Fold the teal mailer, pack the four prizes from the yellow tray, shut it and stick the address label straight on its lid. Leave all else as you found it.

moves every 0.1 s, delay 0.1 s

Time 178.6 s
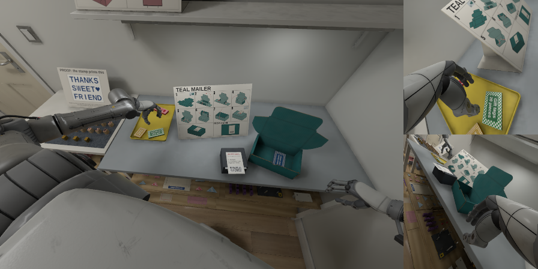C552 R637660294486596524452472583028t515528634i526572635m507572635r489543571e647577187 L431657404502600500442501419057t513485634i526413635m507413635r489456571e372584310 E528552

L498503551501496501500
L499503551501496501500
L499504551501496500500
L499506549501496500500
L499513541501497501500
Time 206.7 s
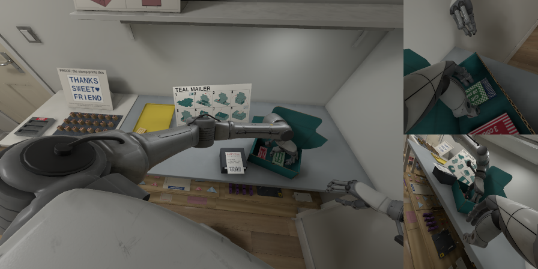C552 R636661293486596524452472583028t515528634i526572635m507572635r489543571e645576186 L602671343500600500410500543062t512488634i526411635m507410636r489457571e497603333 E528552

L476458505e474488523
L465470508499497500500
L456481510499495500500
L450491511499493501500
L448496511499492501500
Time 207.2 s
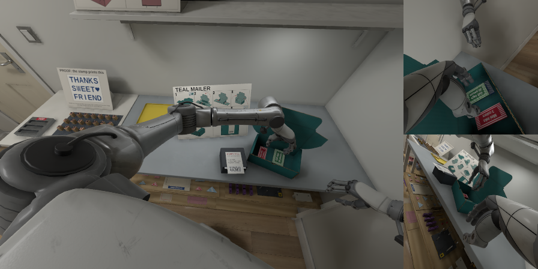C552 R636660293486596524452472583028t515528634i526572635m507572635r489543571e646576186 L588652346501600500408500539062t512488634i526411635m507410636r489457571e479600344 E528552

L447497511499492500500
L446498512500492500500
L446498512500492501500
L446498511499492501500t500499500i500501500m500501500
L446499511499493501500
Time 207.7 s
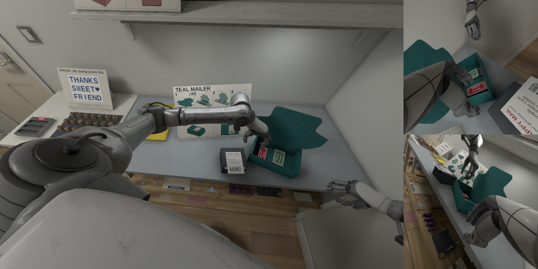C552 R637660293486596524452472583028t515528634i526572635m507572635r489543571e646576186 L561650352501600500403500525062t512488634i526411635m507410636r489457571e450603347 E528552

L446500511499495500500
L446501510
L446501509
L446501508500501500500
L446502508499502500500
